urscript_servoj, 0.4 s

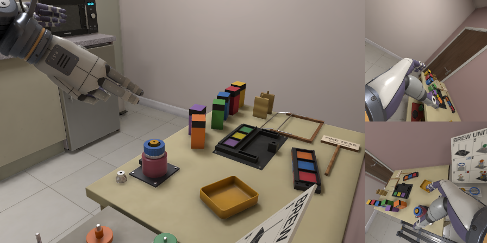R joints 76 106 -37 139 75 -91 147, 396 -433 307, 81 21 -55, 4 -95 -30, 96, tips 15 -12 123, 23 106 124, 6 106 125, -10 40 66, -21 39 60. L joints 57 16 -15 116 42 -75 91, 587 49 386, 28 -94 -17, -96 -27 -6, 96, tips 15 12 123, 21 -106 124, 4 -106 125, -13 -107 122, -28 -104 102. Torso joints 591. Camera 30 -847 471, 75 51 -42, 57 -82 2
servoj([1.3219, 1.8428, -0.6411, 2.4326, 1.3126, -1.5874, 2.5595]) # right
rq_move(0) # right
set_thumb([0.015, -0.012, 0.123]) # right
set_index([0.023, 0.106, 0.124]) # right
set_middle([0.006, 0.106, 0.125]) # right
set_ring([-0.010, 0.040, 0.066]) # right
set_little([-0.021, 0.039, 0.060]) # right
servoj([0.9883, 0.2839, -0.2645, 2.0236, 0.7370, -1.3103, 1.5952]) # left
rq_move(0) # left
set_thumb([0.015, 0.012, 0.123]) # left
set_index([0.021, -0.106, 0.124]) # left
set_middle([0.004, -0.106, 0.125]) # left
set_ring([-0.013, -0.107, 0.122]) # left
set_little([-0.028, -0.104, 0.102]) # left
set_torso([0.591])

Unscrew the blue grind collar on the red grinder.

servoj([1.4898, 1.7416, -0.8899, 2.3504, 1.2803, -1.5189, 2.2891]) # right
set_middle([0.005, 0.106, 0.125]) # right
servoj([0.9901, 0.2837, -0.2645, 2.0222, 0.7374, -1.3108, 1.5954]) # left
